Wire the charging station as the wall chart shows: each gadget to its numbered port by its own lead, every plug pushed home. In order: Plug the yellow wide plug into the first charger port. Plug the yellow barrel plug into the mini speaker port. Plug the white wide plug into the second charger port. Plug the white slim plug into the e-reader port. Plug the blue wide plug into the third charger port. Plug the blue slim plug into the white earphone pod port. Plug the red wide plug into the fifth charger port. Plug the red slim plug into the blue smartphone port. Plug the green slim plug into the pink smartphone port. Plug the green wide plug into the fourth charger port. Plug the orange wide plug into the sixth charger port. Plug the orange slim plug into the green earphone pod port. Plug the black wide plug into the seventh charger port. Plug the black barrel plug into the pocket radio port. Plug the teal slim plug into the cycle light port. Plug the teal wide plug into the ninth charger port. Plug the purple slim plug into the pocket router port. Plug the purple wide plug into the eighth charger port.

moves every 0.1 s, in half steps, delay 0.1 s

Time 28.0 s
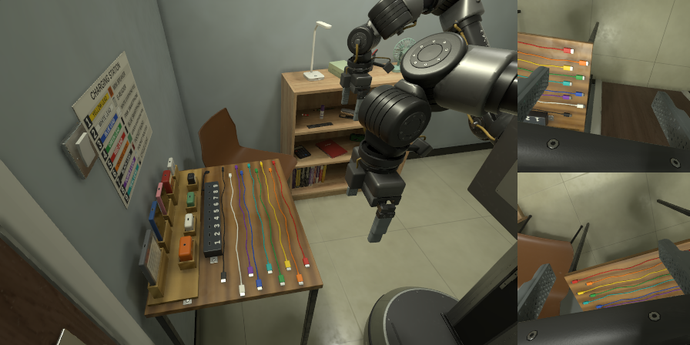C539 R571600449500600500506500400110e631520470 L548600338500600500506500400110e595530295

hold
R500494500 L500496500
R500484500e500484500 L500484500e500484500
R500468500e499466502 L500468500e498466499
R501454498e500454500 L500452500e500454500
R502444499e503450497 L502444499e505452505
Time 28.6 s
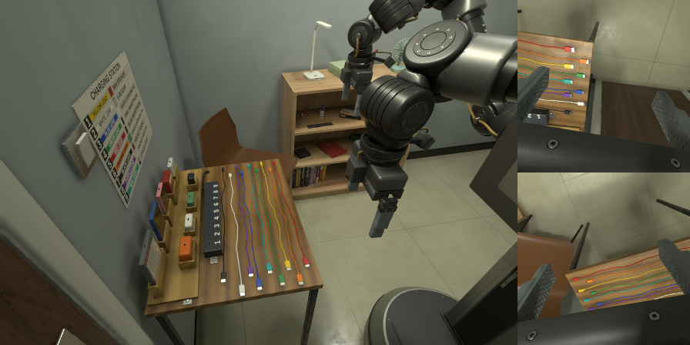C539 R571595449500600500506500400110e631517470 L547596338500600500506500400110e595527296

R502444499e504452495 L501446498e505452505
R500452500e501456498 L500454500e502456501
R500458500e500458500 L500456500e500456500
R500458500e500456500 L500456500e500456500
R500456500e500456500 L500456500e500456500
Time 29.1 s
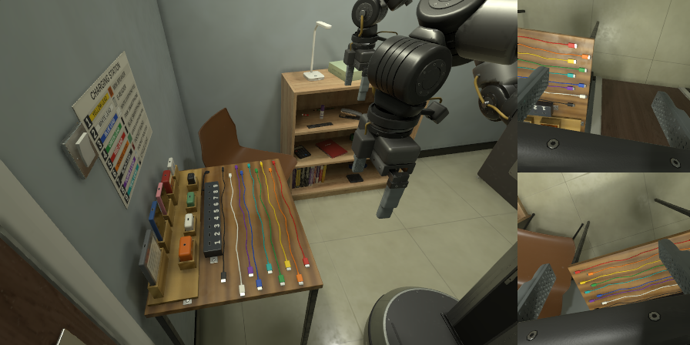C539 R571582449500600500506500400110e632505469 L547583338500600500506500400110e596515296

R500458500e498458501 L502460501e499458498
R500464500e497460503 L502466499e495460495
R500476500e496470505 L501476498e494468492
hold
hold
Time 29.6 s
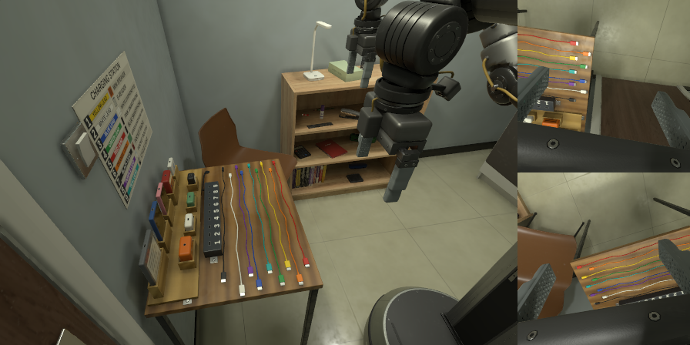C539 R571574449500600500506500400110e631495470 L548574338500600500506500400110e595504295

hold
hold
hold
hold
R503500503
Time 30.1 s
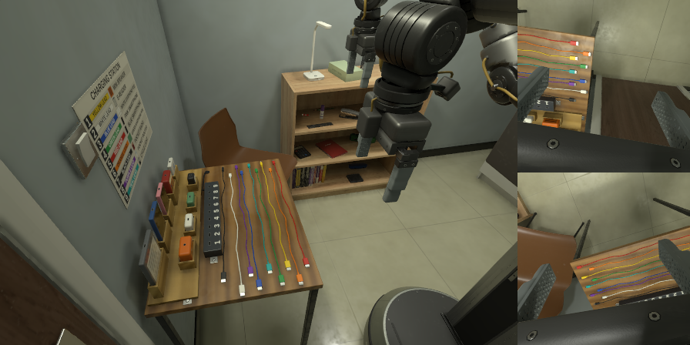C539 R571574449500600500506500400110e631494470 L548574338500600500506500400110e595504295

R506504510498498501500
R509506521498494501500
R514510531497492503500
R520514539495490503500
R527520545493488504500e539526540
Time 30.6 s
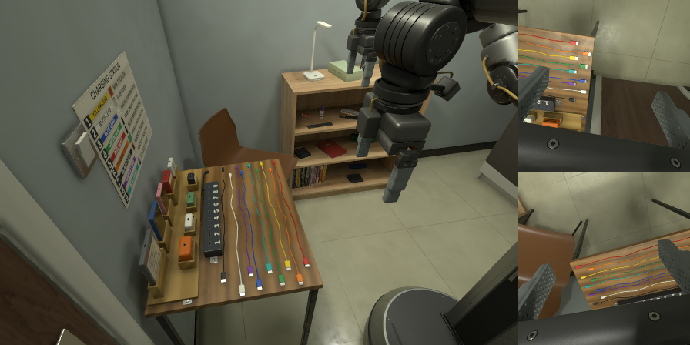C539 R573575454498600498511498401110e634496474 L547574338500600500506500400110e595504295

R531528546491486504500e544532543
R535538547490482506500e546542550
R537548546488476505500e547554555
R539560540486470506500e547566557
R539572530484466506500
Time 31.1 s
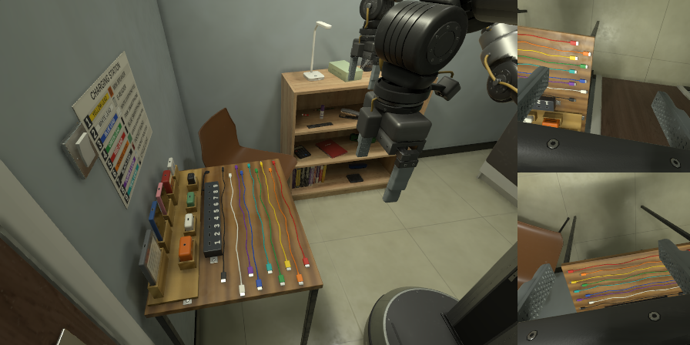C539 R582585466495599487528489405110e646507486 L548574338500600500506500400110e595504295

R539582515483462508500
R539590501483458508500
R535598485481452509500e520604547 L500500500
R532602467478448511500e508612540
R527602449478442511500e497614534
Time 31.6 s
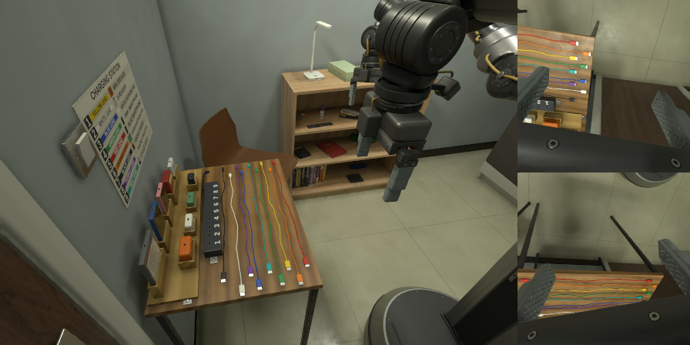C539 R592608467496595469563478425110e655531500 L548574338500600500506500400110e595504295

R523602432478436513500e477612523
R520598412477430516500e465616515
R516590397478424521500e450612507
R513580385477416525500e435608494
R516570382478412527500e421594484
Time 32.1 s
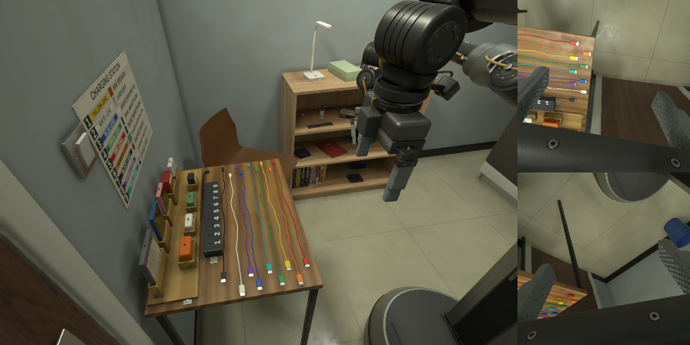C539 R597634446508587451596480482110e648560506 L548574338500600500506500400110e595504295

R517556380479408530500e408580472
R520546383479404531500e396564463
R524538392481402532500e389548452
R524532405483398533500e384530445
R526524422487398534500e383510436
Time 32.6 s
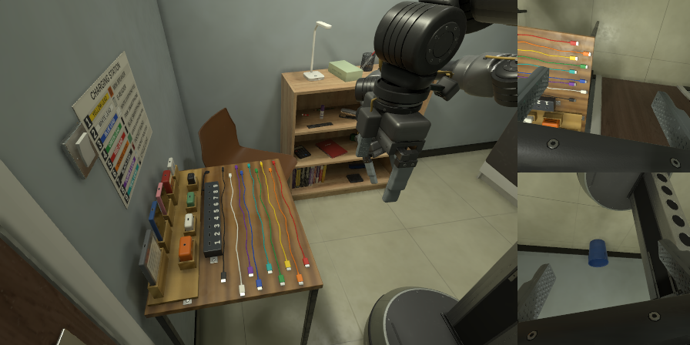C539 R602646419527582450582507556110e624580498 L548574338500600500506500400110e595504295

R524520442489398532500e386492431
R523516463491398531500e394476427
R517514482496400528500e399464422
R510510501499402525500e408450420
R501506517504406522500e419440419
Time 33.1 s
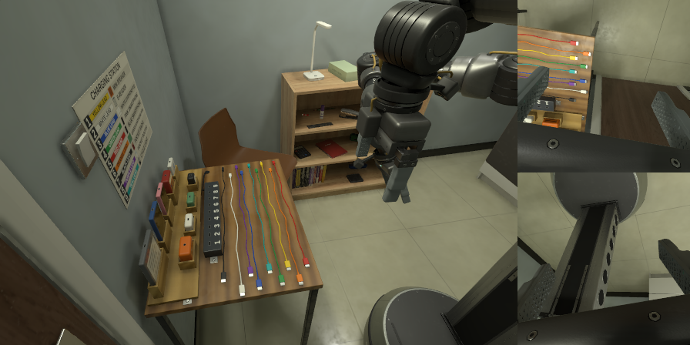C539 R608652405539590479491526596110e595577479 L548574338500600500506500400110e595504295

R491500531507410519500e429430420
R484494541510414515500e440426423
R478488550513420512500e454428425
R472482555516428509500e464428428
R469478560519434505500e471426432
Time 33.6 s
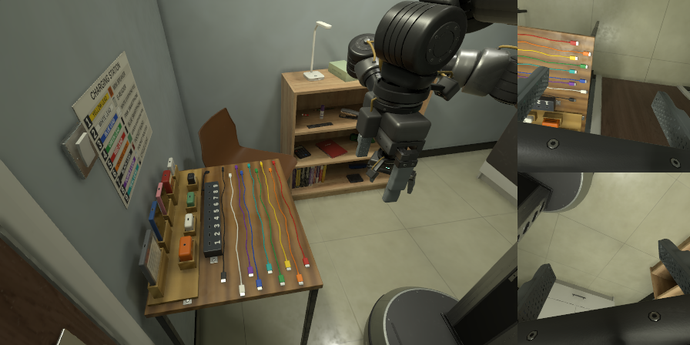C539 R604651415528595515422514562110e578560460 L548574338500600500506500400110e595504295

R467472559522442504500e478430438
R466470557520450503500e488438447
R466470555520460503500e494444455
R470472550517470505500e498450462
R474474542515476504500e499460473
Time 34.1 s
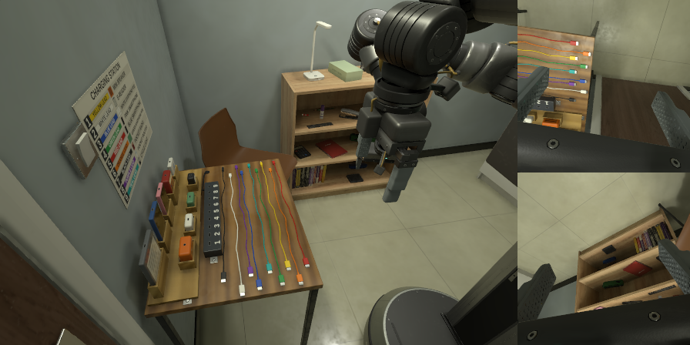C539 R596645429514591539403504524110e573543445 L548574338500600500506500400110e595504295

R480478534512482501500e501472482
R487484525510488501500e500480484
R489488516506492502500
R495494509504496501500
hold
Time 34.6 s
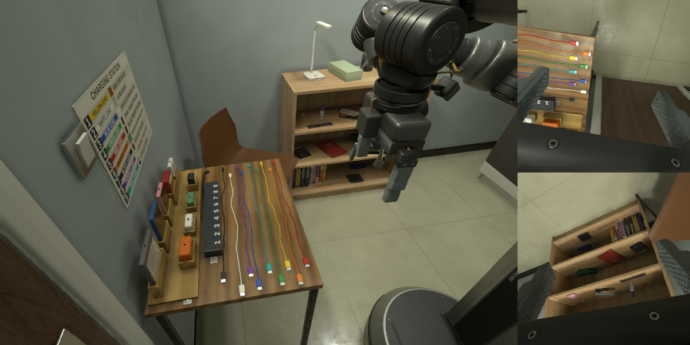C539 R591640437505587549400500509110e574535441 L548574338500600500506500400110e595504295

hold
hold
R501500498500500500460 L501508496498516499460
R501500498500500500460 L504516493494534498460e509494507
R501500498500500500460 L507526490490552497460e509492511
R500500500500500500460 L510530488491564495460e507494512
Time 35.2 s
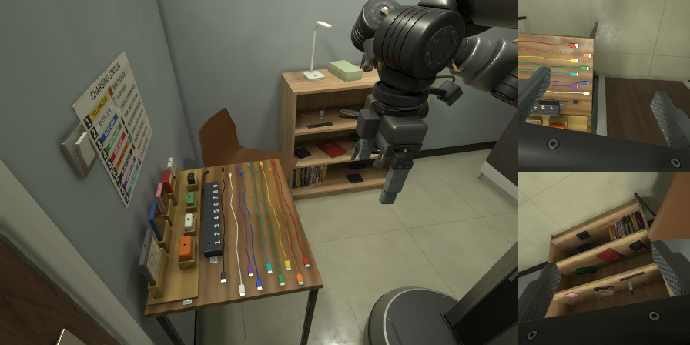C539 R591640437505586550400500509090e574535440 L548576337500600498495498400100e596504296

R500500500500500500460 L510534488489570495460
R500500500500500500460 L510534486490572493460
R500498500500500500468 L511536484490574491463
L513536485490574491500
L513536485491574489500
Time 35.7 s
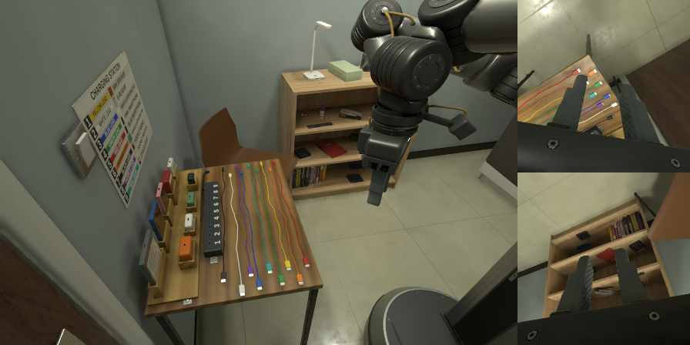C539 R591640437505586550400500509018e574535440 L550585334502599488437492423028e597503299

L514534485489574487500e495510511
L514534487489572487500e488516507
L512536487492572485500e488516505
L513534485492572483500e491514504
L515534483490574483500e491514504
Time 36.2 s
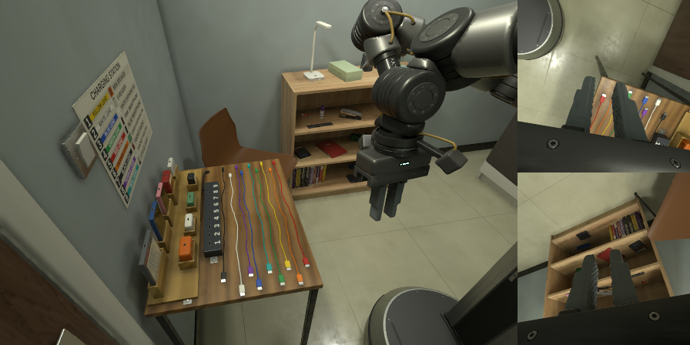C539 R591640437505586550400500509015e574535440 L554594330502598478402497478020e595505301

L517534484491574481500e492512506
L518534486491572481500e491514504
L518534486491572479500
L516536486492572477500e491516504
L517536484492572477500e489516501
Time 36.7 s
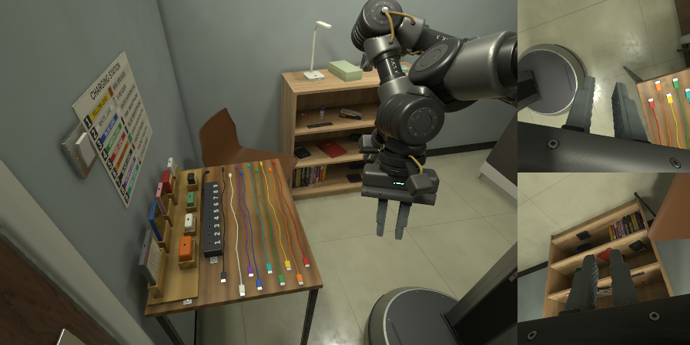C539 R591640437505586550400500509015e574535440 L558603327501595469411515542020e593509303

L519534484494570476500e491514502
L519532484492570475500e487518501
L519534484492570475500
L519534484493570473500
L521534485493570471500e489520501
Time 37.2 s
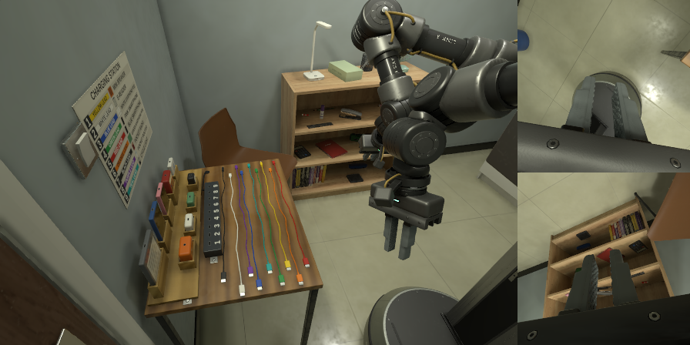C539 R591640437505586550400500509015e574535440 L562612322500593463459534584020e590513303

L521534485493570471500e488522499
L521534483493570471500e491518504
L521534483493568471500e487522501
L521532485494568469500e485524500
L521534485494568469500
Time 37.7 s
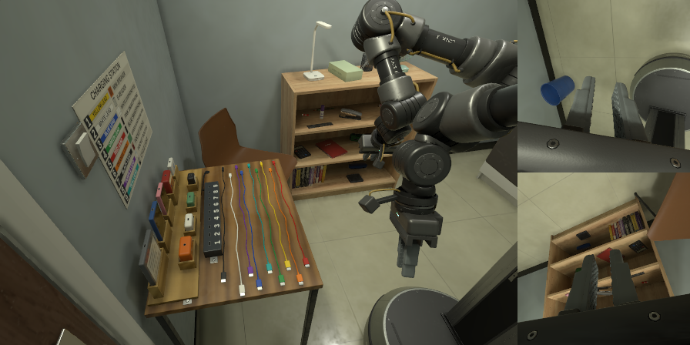C539 R591640437505586550400500509015e574535440 L568621318499590457526542587020e588518304

L523534486493568467500e490522506
L525534484493568467500e485530500
L523534486495566467500
L523534484495566467500
L525534484493566465500e487530501
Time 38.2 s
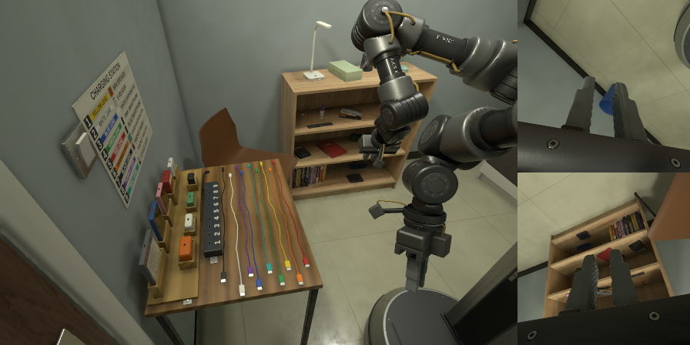C539 R591640437505586550400500509015e574535440 L573629315497588453577532556020e584525305

L525532486493564467500e485534500
L522530487495560467500
L518524488497548474500
L512518493497534482500
L507508496498518491500
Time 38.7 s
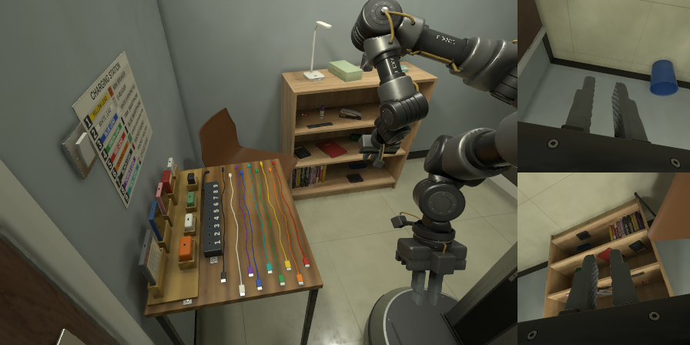C539 R591640437505586550400500509015e574535440 L579638311496587451600506503020e582531306

hold
hold
L500500500
L500500500500500500500
B500500494
B500500484
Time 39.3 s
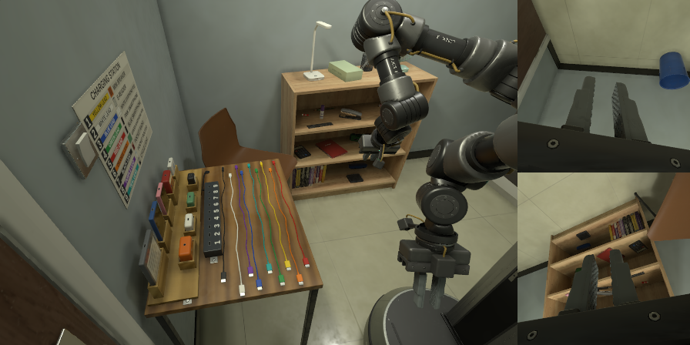C539 R591640437505586550400500509015e574535440 L580639310495587450600500491020e582532306

B500500472
R501502502 B500500461
R503502503 B500500450
R503500503 L501500504 B500500442
B500500434
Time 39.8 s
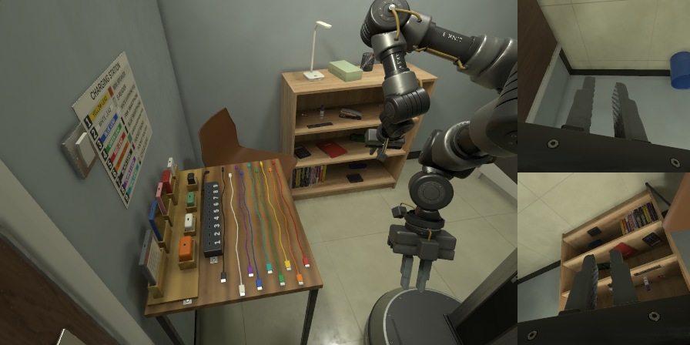C539 R599640445509586550402500518015e584536452 L577640320491587451598500482020e578532317

B500500429
R502500501 B500500423
B500500420
B500500419
B500500419
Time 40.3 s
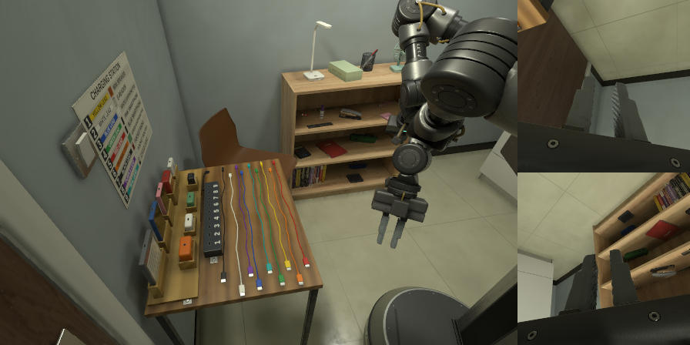C539 R631640464523586545411500545015e615536474 L573640351477587455589500455020e574532346

B500500420
B500500424
B500500431
B500500438
B500500445
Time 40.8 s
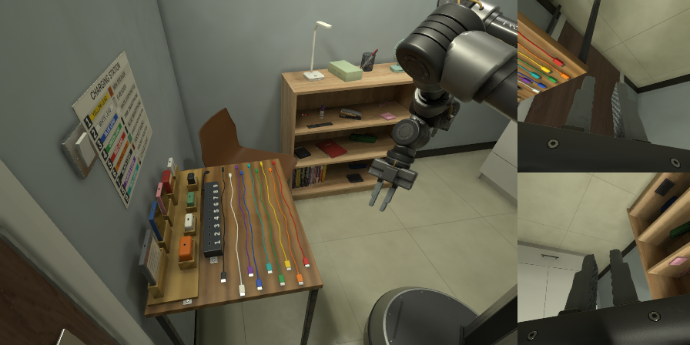C539 R662640473533587537425500566015e653536487 L578640378467587463575500434020e578532376

B500500455
R498498499 B500500466
L499500498 B500500476
R496500499 L497500497 B500500488
R496500499 L497500497 B503500497
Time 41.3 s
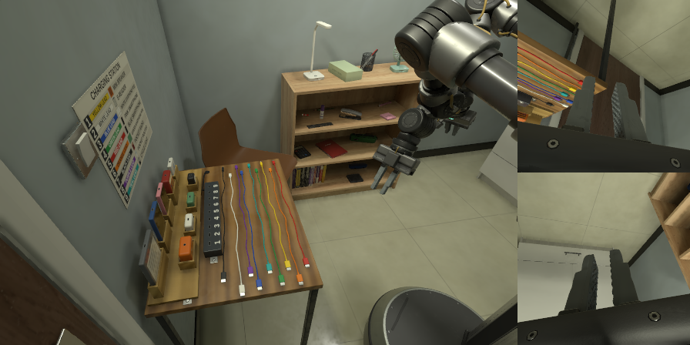C539 R684640475539587531437500578015e675535490 L585640395461587469563500422020e583532391

B510500501
B520500501
B530500501
B539500500
B548500500
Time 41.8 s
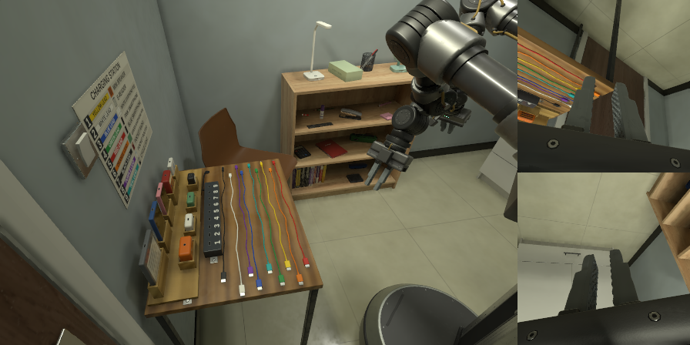C539 R681639478539586531438500579015e670536495 L581639399460587470561501421020e578532397

B555500500
B560500500
B566500500
B569500500
B570500500
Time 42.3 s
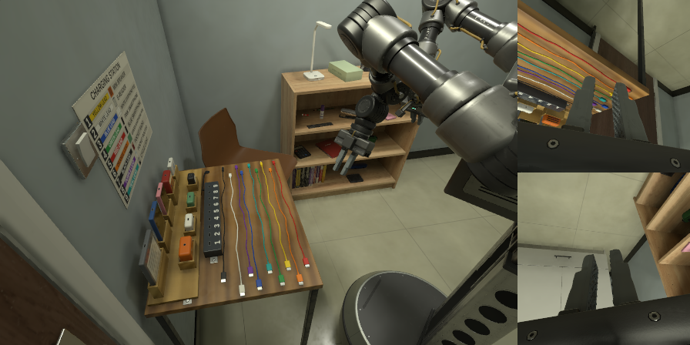C539 R658639500540586531438500579015e648536515 L558639421460587470561500421020e556532417

B572500499
B570500499
B567500500
B565500500
B559500500
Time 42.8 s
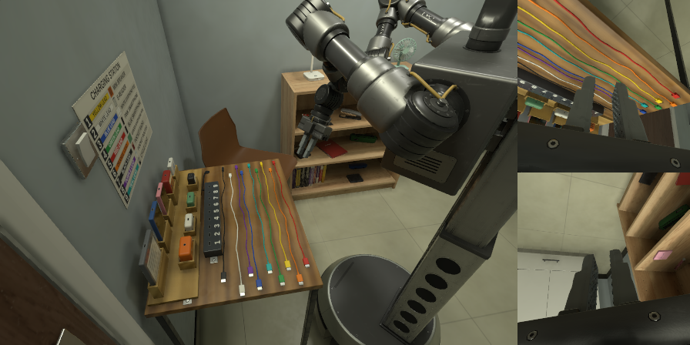C539 R634640523540586531439500579015e622536540 L534640444461587469561500421020e529532442

B553500499
B545500500
B537500500
B527500500
B518500499
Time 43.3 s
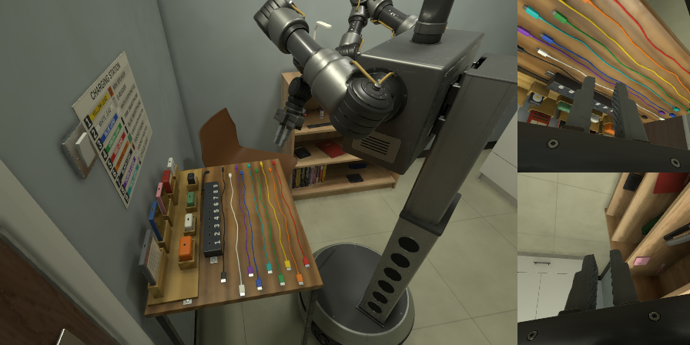C539 R612640544540586531439500579015e603536558 L512640465461587469561500421020e510532460

B508500500
B502500504
B500500512
B499500522
R496500499 L497500497 B499500532
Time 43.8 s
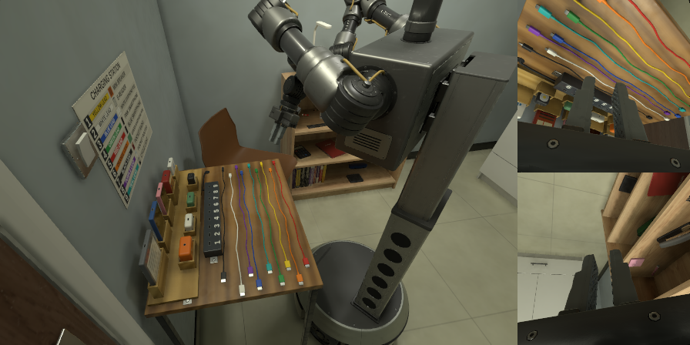C539 R608640546539587531438500578015e598536561 L509639467461587469562500422020e506532463

R494500498 B500500541
B501500550
B500500557
B500500563
R500498500 L501500498 B500500570
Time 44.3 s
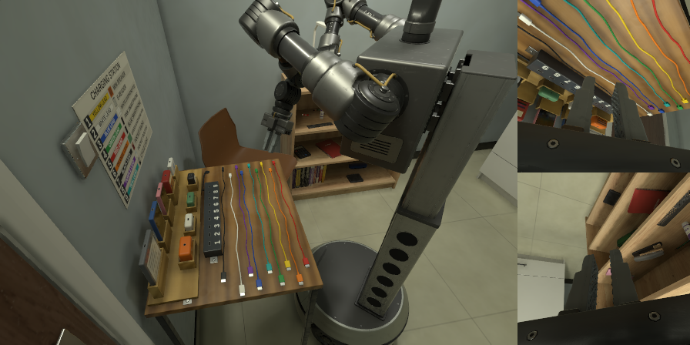C539 R587640545534586537426500567015e575536558 L502640451466587463574500433020e501532446

R498498499 B500500575
B499500579
L499500498 B500500581
B500500583
R501500498 B500500584
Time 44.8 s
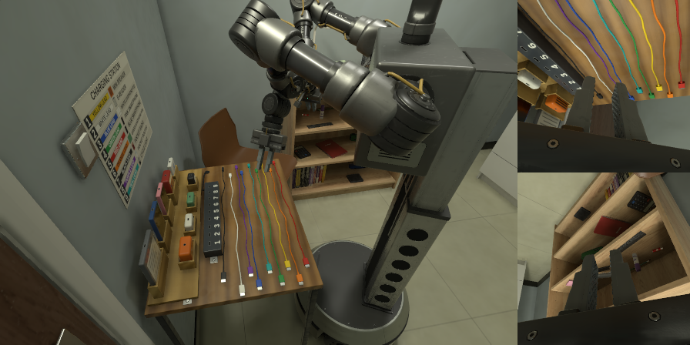C539 R557640537524586544412500547015e539535545 L497640425476587456588500453020e497532417

B500500584
B500500582
B500500579
B500500574
B500500570
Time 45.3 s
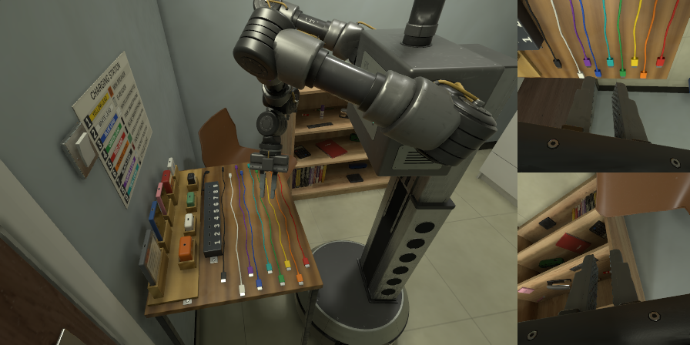C539 R521640514508586550401500516015e504536519 L502640389492587451599500484020e503532385

R501500502 B500500565
B500500557
B500500550
B500500541
R501500502 B500500532
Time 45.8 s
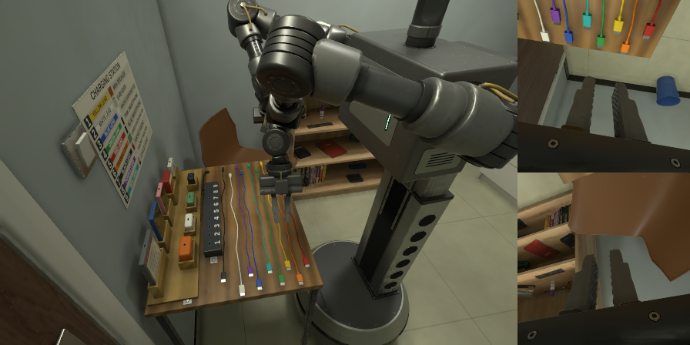C539 R502640493497586550400500493015e484536494 L511640366503587450600500507020e513532363

L501500504 B500500523
R501500502 B500500513
R503500503 L499498504
hold
hold
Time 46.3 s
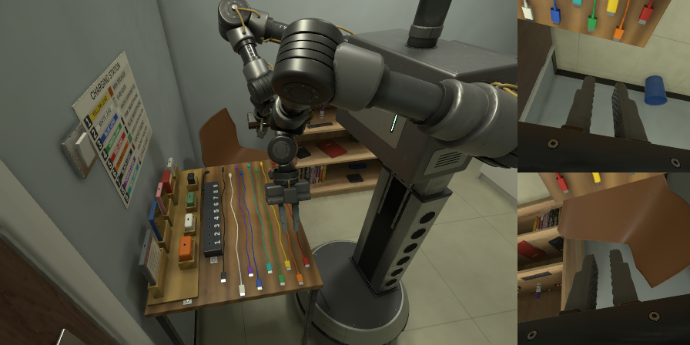C539 R497640485493586550401500486015e479536485 L515640360507587451599500514020e518532356

hold
hold
R499522498 L499522502
R497548497 L498548506
R495576496 L498576508e477584502
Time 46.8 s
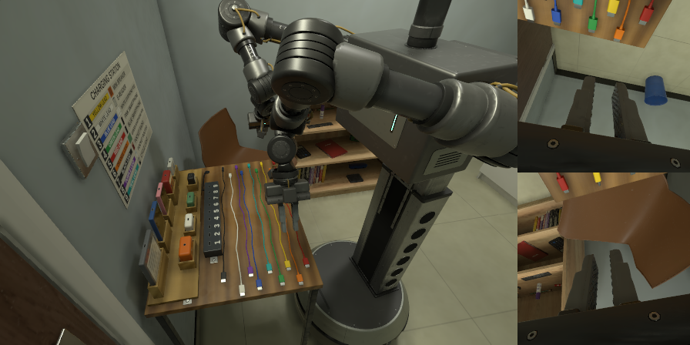C539 R497640486493586550401500486015e479537485 L515640360507587450599500514020e517533357

R493592494500498500500 L495592509500498500500e477600502
R495598495 L498600506
R499592496 L499594504e490596507
R502572501 L501574502e493580496
R502552501 L501552502e495560495
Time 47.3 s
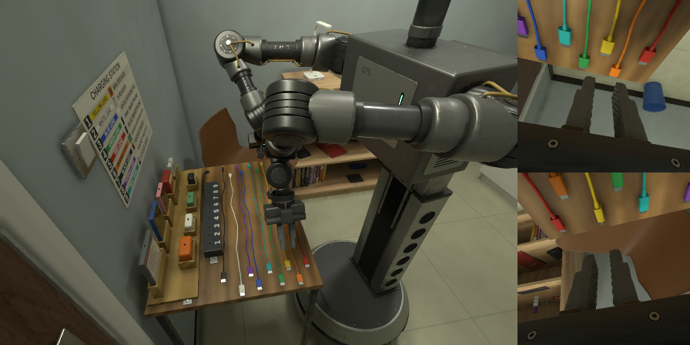C539 R496664485493586550401501485015e475559480 L514663362508586450599500515020e513556358

R501528498 L500528500
R501510498
hold
hold
hold
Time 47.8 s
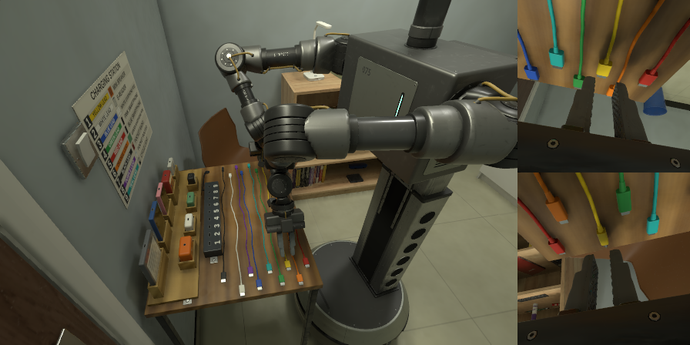C539 R496671485493586550401500485015e475566479 L515671362507587450599500515020e512564358

hold
R498516499 L500512494
R496534501500498500500 L499522487
R496540501 L500528485
R498534499 L499528487
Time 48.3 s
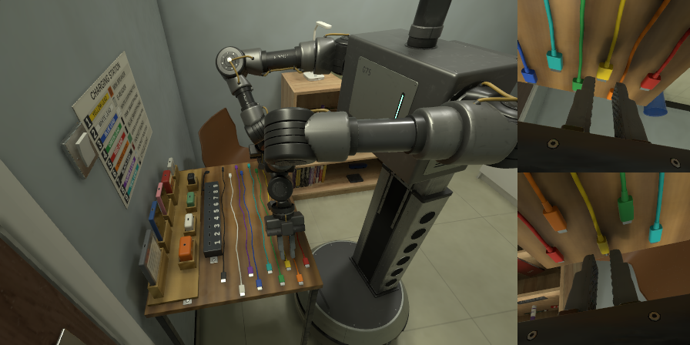C539 R496674485493586550401500485015e475569479 L515673361507587450599500515020e512566357

R500522500 L500526492
R500512500 L501520496
L500514500
L499510502e501516496
Le501514490
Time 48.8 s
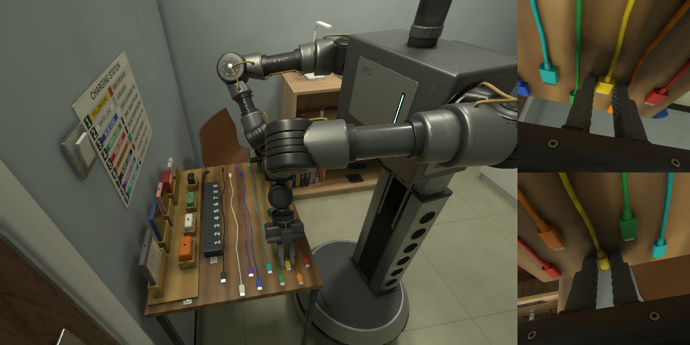C539 R495679485492586550401500484015e475573479 L514679359507587450599500515020e513571357

hold
R502504501498500499485 L500502500500500500480
hold
hold
hold
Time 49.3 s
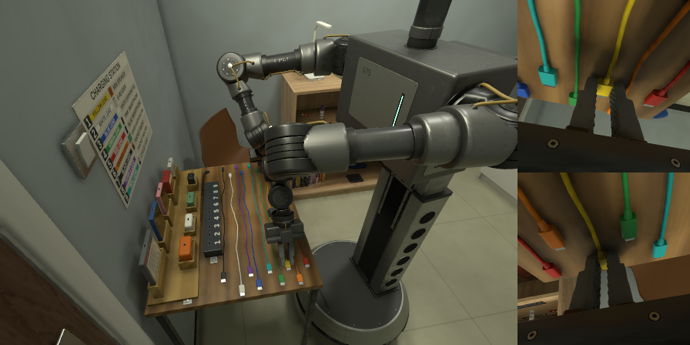C539 R495679485492587549401500484009e475573479 L514679359508586450599500515015e513573356

hold
hold
R500478500 L500478500
R500450500e497452503 L498450499
R498416499 L499418498
R495398495499502502500 L495402495501498502500
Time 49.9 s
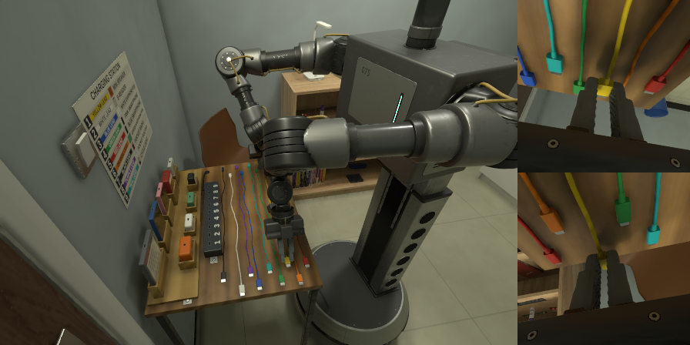C539 R495673485492587549401500484009e475568480 L514673359507587451599500515015e512569355

R477394479492510508500 L478394490508492508500
R456404463482516514500 L459400482512484516500e513392446
R434420446474524518500 L435414474518476524500e521398433
R422438437469528522500e523426544 L419430469522472531500e526424416
R415446431466530526500 L408436464526470534500
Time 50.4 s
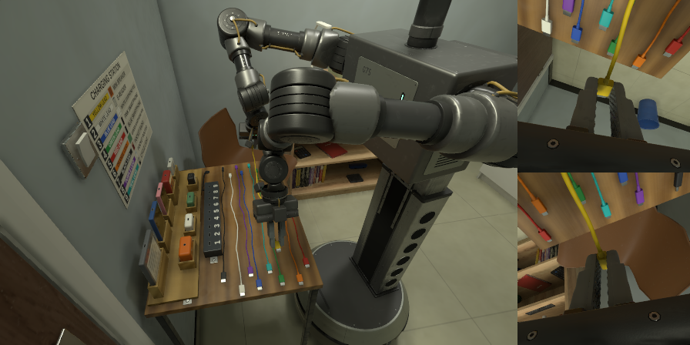C539 R487650478489591539401490495009e477544488 L506650356502591458596509525015e515544343

R413446426463530527500 L407440462527470537500
R411446425464530525500 L405438461527470537500
R410446429464532525500e511492536 L404438463527468537500
R411446432463532527500e507500529 L404438463525468536500
R409446431465532528500 L402436463525468536500
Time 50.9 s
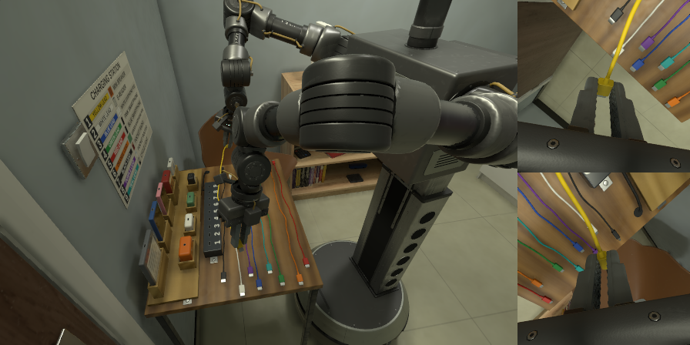C539 R462635457474596512410471532009e482534498 L480632345479596480576529558015e523533320

R413448426465530528500 L407436462527468537500
R415452418463532529500 L408438458529468539500
R428464407463532529500 L422450453528466541500
R440480396463532529500 L435460451529464543500
R459500387465530528500e480524422 L456476448531464544500e543526427
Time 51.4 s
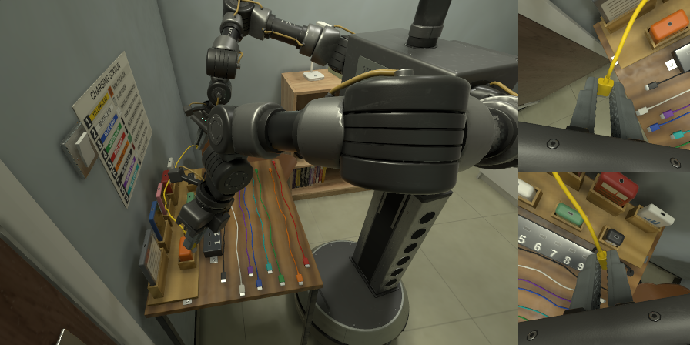C539 R441623436452587493432468566009e481534496 L457616335451587492543532584015e532532304

R478516384468528524500e481530405 L476488446531464544500
R493530382471524523500e482542391 L493498444530464542500
R504538383473522522500e488548387 L502504449529466539500
R506540388476522520500 L503506459522474531500
R506542390474522520500 L504504472516482523500
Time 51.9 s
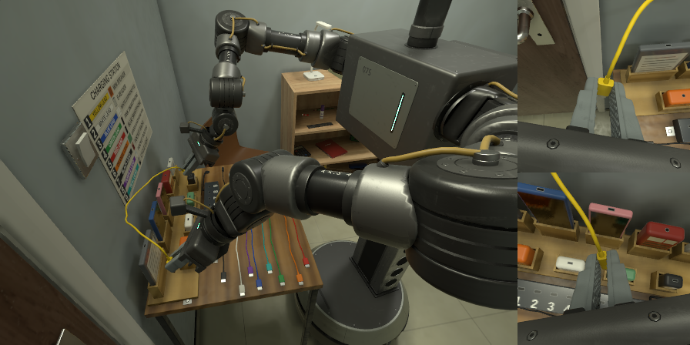C539 R436628406433573485456477587009e477543472 L452615321425566493504516599015e543542286

R506542390474522520500 L502502486
R508540390476520520500 L501502496503496505500
R511540387476520520500
R509542393476520518500 L502500501500500500500
R508552411479518515500 L500498500
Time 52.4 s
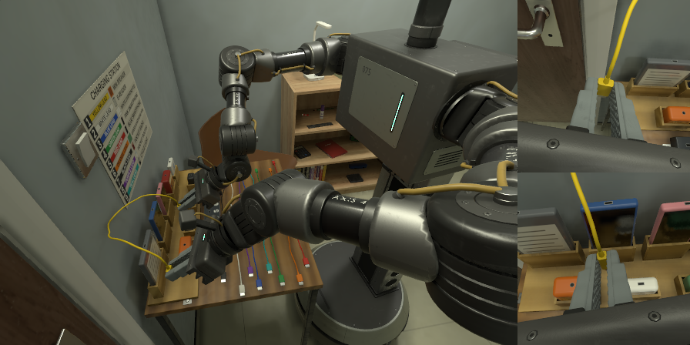C539 R437638378419557485477493597009e481560441 L452615318420560491497511599015e547547281

R506560440486512513500
R506560471
R505552491e510546493
R504532501e500530506
R503514503498500499500
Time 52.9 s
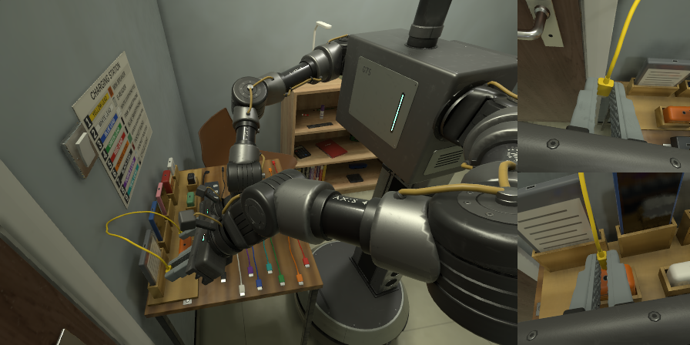C539 R438652367414550487485499599009e490577427 L452615318420560491497511599015e547547281

R502502499
hold
hold
hold
R500502500
